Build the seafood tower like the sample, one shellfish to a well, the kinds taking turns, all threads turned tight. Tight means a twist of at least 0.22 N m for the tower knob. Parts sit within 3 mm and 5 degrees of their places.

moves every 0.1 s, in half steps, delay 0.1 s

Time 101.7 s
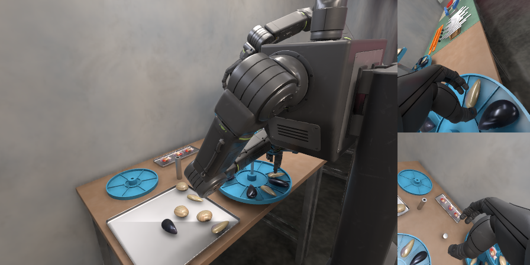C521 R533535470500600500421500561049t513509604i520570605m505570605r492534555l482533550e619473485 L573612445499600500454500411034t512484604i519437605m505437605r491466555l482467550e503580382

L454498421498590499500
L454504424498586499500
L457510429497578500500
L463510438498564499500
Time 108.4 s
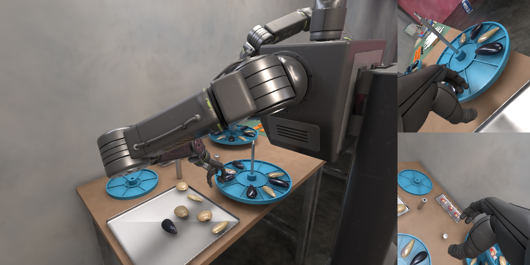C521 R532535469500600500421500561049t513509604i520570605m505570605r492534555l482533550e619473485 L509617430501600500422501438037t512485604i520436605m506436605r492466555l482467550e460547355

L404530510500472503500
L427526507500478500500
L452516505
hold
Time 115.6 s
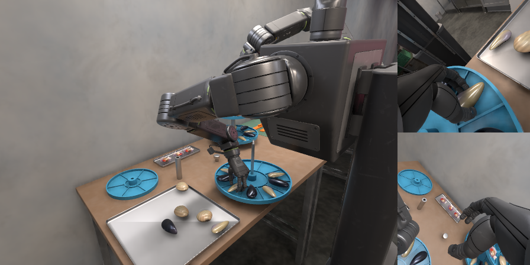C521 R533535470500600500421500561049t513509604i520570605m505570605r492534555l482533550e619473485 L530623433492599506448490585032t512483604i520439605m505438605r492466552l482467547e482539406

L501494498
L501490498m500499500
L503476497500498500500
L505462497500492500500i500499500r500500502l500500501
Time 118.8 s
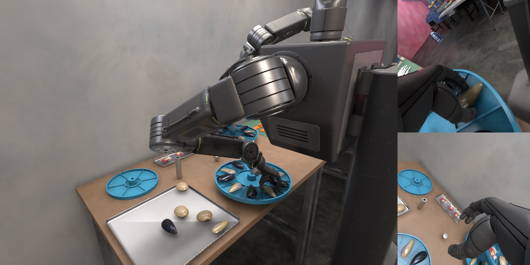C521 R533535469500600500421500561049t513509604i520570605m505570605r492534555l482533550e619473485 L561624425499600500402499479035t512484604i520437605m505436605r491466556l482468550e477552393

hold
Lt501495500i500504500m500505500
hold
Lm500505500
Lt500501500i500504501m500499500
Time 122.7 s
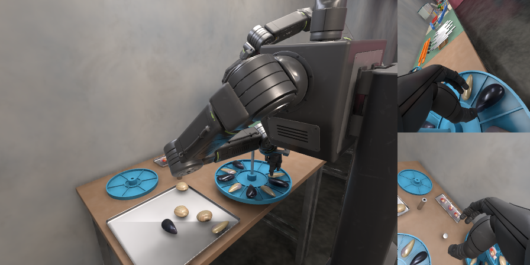C521 R533535469500600500421500561049t513509604i520570605m505570605r492534555l482533550e619473485 L570611441500600499445499416035t513485605i520437605m505436606r491466555l482467550e490569389

L537510556503434500500e603546507
L530510542502450501500e591540497
L520506526502470501500e563528492
hold
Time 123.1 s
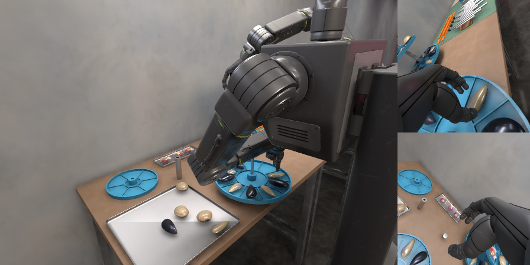C521 R533535470500600500421500561049t513509604i520570605m505570605r492534555l482533550e619473485 L575613450500600499477499403035t513485605i520437605m505436606r491466555l482467550e506577390

hold
hold
hold
hold
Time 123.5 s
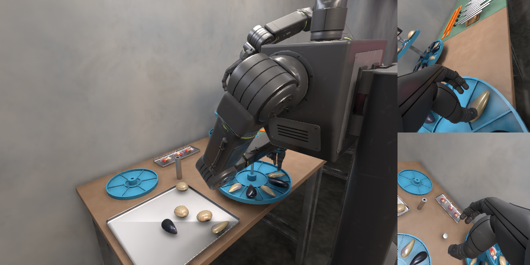C521 R533535470500600500421500561049t513509604i520570605m505570605r492534555l482533550e619473485 L577613453500600500487500401035t513485605i520437605m505436606r491466555l482467550e510579389

L503516500500488500500m500501500e521516484
L504534498500478500500e538528469
L504548498500474500500e545530464
L501550496502478501500
L500544497
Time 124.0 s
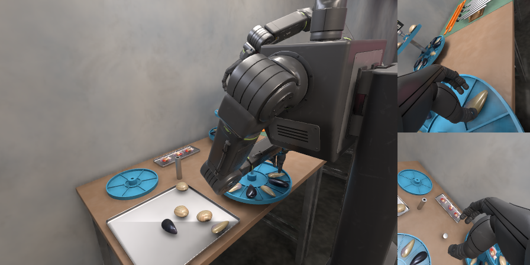C521 R533535470500600500421500561049t513509604i520570605m505570605r492534555l482533550e619473485 L578617453500600499495499400035t513485605i520437605m505437606r491466555l482467550e515582386

L500534497
L498522499
L500512497
hold
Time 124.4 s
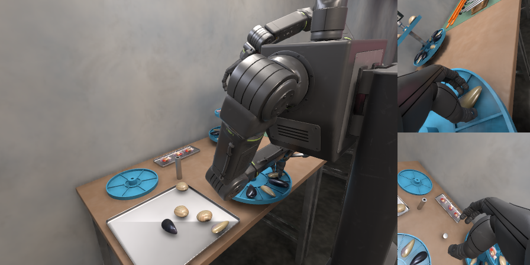C521 R533535470500600500421500561049t513509604i520570605m505570605r492534555l482533550e619473485 L578623453500600500501500400035t513485605i520437605m505437605r491466555l482467550e517583383

Lm500499500
hold
Lt500495500i500505500m500505500
hold
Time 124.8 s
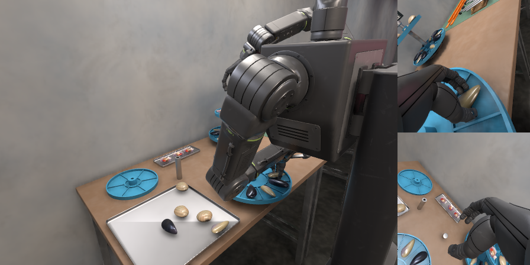C521 R533535469500600500421500561049t513509604i520570605m505570605r492534555l482533550e619473485 L578624453500600500501500400034t513484605i520437605m505438605r491466555l482467550e518583383

Lt500495500i500505500m500505500
Lt500498500i500501500m500501500
Lt500496499m500502499r500500499l500500499
Lr500500498l500500498
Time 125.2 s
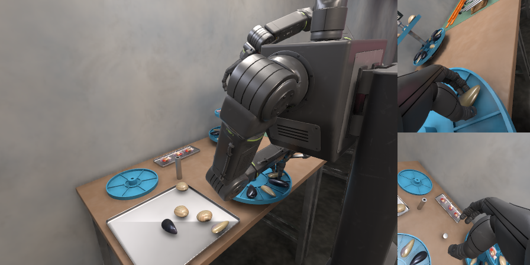C521 R533535470500600500421500561049t513509604i520570605m505570605r492534555l482533550e619473485 L578624453500600500501500400028t513482605i520442605m505441606r491466555l482467550e518583383

Lt500494499i500502500m500504499
L500498497t500495499r500500498
L500496497r500499498l500499499
Ll500499499
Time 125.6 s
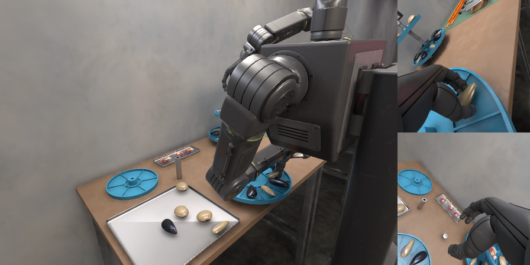C521 R533535470500600500421500561049t513509604i520570605m505570605r492534555l482533550e619473485 L578624453500600500501500400024t513479604i520443605m505442605r492466553l482467548e518583383

hold
hold
Lt500497500i500501500
hold
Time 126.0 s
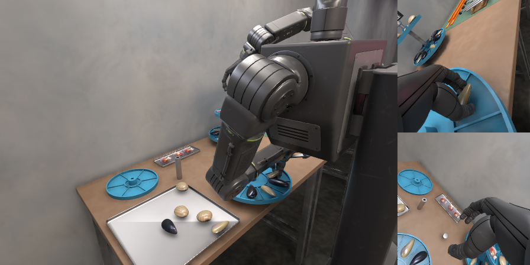C521 R533535470500600500421500561049t513509604i520570605m505570605r492534555l482533550e619473485 L578624453500600500501500400021t513477604i520444605m505444605r492465552l482466547e517583383

Lm500502500
L501500496500508500500i500501500m500503500
L505500491500526500500i500502500e487502494
L507500488500542500500e479500491
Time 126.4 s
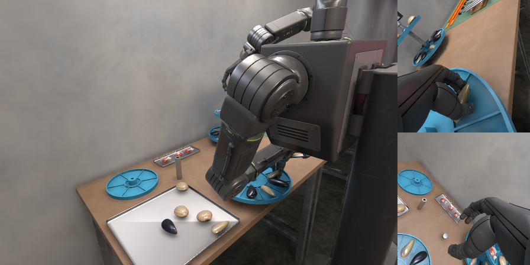C521 R533535470500600500421500561049t513509604i520570605m505570605r492534555l482533550e619473485 L578624453499600500499500400018t513475604i520445605m505446605r492465552l482466547e517583383

L510500485501554498500
L509500486501548498500
Li500499500m500498500r500500501l501501501
L502498494500516500500t499501500i500498500
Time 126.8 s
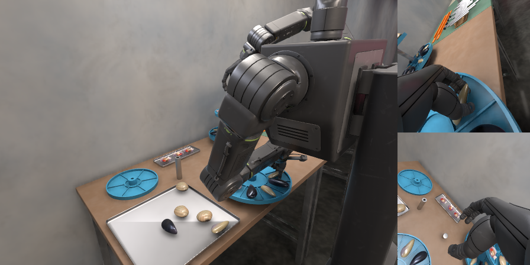C521 R533535469500600500421500561049t513509604i520570605m505570605r492534555l482533550e619473485 L579624451500600500474500403016t513475604i520446605m505447605r492465552l482466547e513583382

L503498497t499504500i500495500m500495500r500500502l500500501
Lt500508500i500493500m500493500l500500501
Lt500508500i500493500m500493500r500500502l500500501
Ll500500501
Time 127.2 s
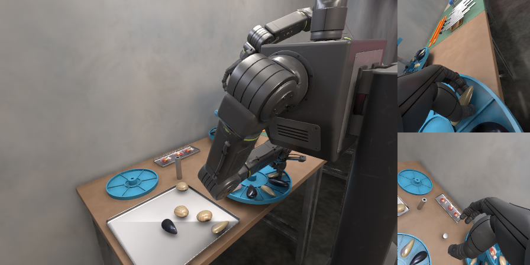C521 R533535470500600500421500561049t513509604i520570605m505570605r492534555l482533550e619473485 L579624451500600500470500405027t513480604i520440605m505441605r492466554l482467548e512582383

Lt500504501l500500501
Ll500500501
Lt500502501
L500498497
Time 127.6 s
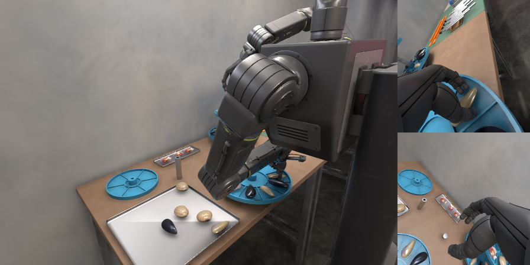C521 R533535470500600500421500561049t513509604i520570605m505570605r492534555l482533550e619473485 L579624451500600500470500405034t513484605i520437605m505437605r492466555l482467550e512582383

L500494497
L500482497
L500466497
L500448497t500500499
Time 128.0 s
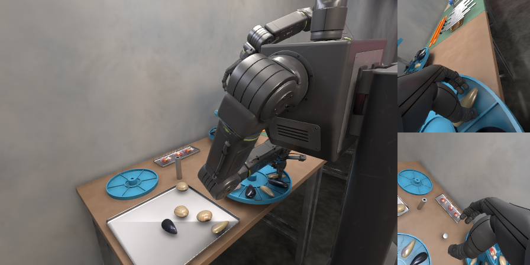C521 R533535470500600500421500561049t513509604i520570605m505570605r492534555l482533550e619473485 L579623451500600500470500405035t513485605i520437605m505437605r492466555l482467550e512582383

L500432497
L500428497
L500432497
L500448497
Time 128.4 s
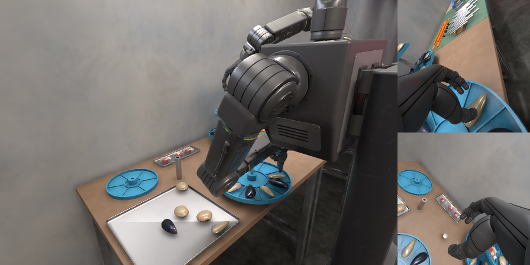C521 R533535470500600500421500561049t513509604i520570605m505570605r492534555l482533550e619473485 L579613451500600500470500405035t513485604i520437605m505437605r492466555l482467550e511581385

hold
hold
hold
hold
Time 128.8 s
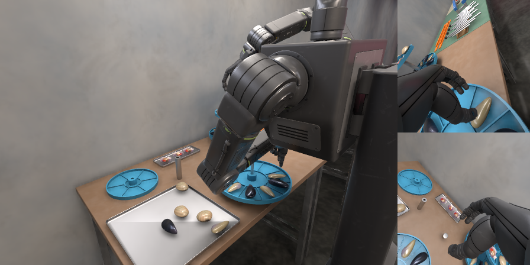C521 R533535470500600500421500561049t513509604i520570605m505570605r492534555l482533550e619473485 L579608451500600500470500405035t513485604i520437605m505437605r492466555l482467550e511580387

hold
R500494497 L500494497e496492505
R500480497e501480498 L500482497e496480505
R500462497e501462498 L501462498e496462505
R501444496e503448497 L503444497e499448504
R499434494e503440497 L501434496e499442504
